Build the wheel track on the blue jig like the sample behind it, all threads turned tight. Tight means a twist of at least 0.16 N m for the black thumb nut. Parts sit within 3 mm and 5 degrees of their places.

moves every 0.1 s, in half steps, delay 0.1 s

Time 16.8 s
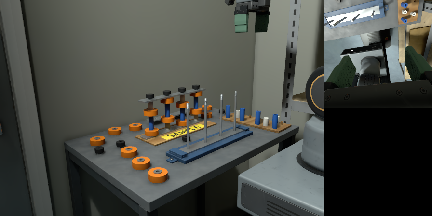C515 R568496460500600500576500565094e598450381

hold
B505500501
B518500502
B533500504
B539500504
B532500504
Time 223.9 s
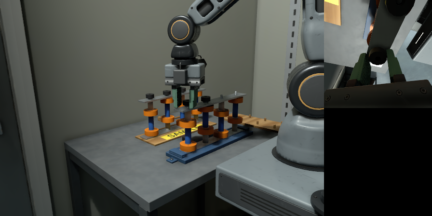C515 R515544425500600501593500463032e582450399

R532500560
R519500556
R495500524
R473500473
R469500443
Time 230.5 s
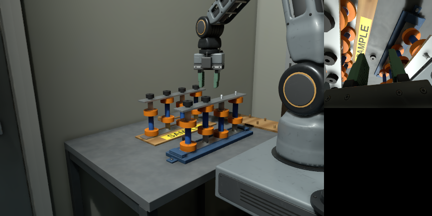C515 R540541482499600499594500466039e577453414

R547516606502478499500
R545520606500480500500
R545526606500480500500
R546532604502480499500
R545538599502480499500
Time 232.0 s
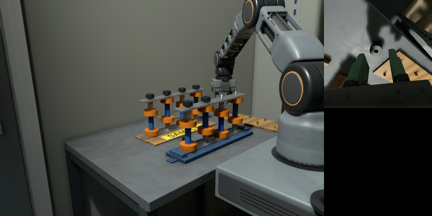C515 R563571534500600500600500501039e576482460

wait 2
R498502501500508500500
R498506501500518500500
R498512501500528500500
R498516499500532500500
R498526499500526500500
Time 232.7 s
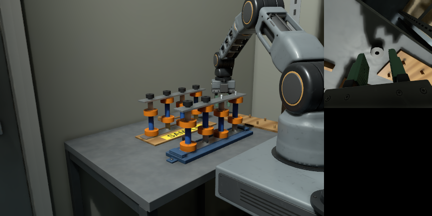C515 R563572535500600500599500486039e576483460

R498536499500516500500
R498534499500508500500
R498526499
R500514500
R500504500500500500500
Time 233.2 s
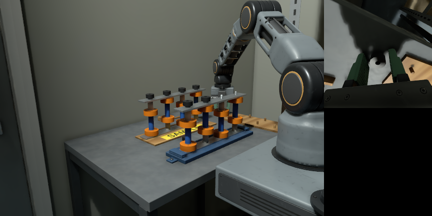C515 R562579534500600500597500476039e575486463

hold
R500500500500500500460
hold
hold
hold
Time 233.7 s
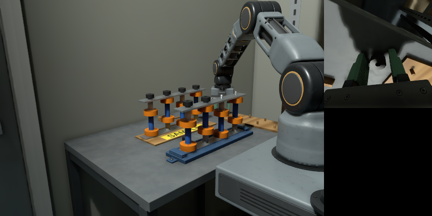C515 R562580535500600500597500476038e575487463

hold
hold
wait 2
R500488500
R499476496500496500500
R498464480500486500500
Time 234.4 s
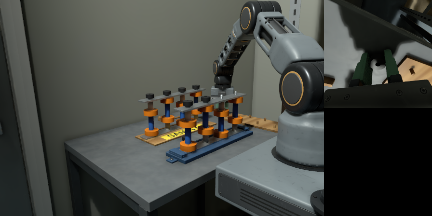C515 R562580534500600500597500476026e575486463

R495456461500472500500
R494448438500454500500
R492444422500438500500
R492444416498424499500
R491444412498414499500
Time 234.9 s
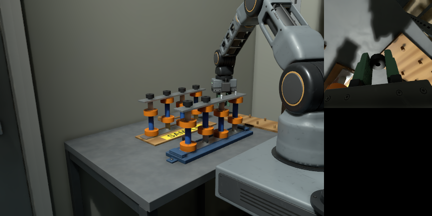C515 R561568523500600501600500507026e576473452

R491446412498408499500
R491448412498406499500
R492450414498404499500
R492450414498404499500
R491450412500406500500
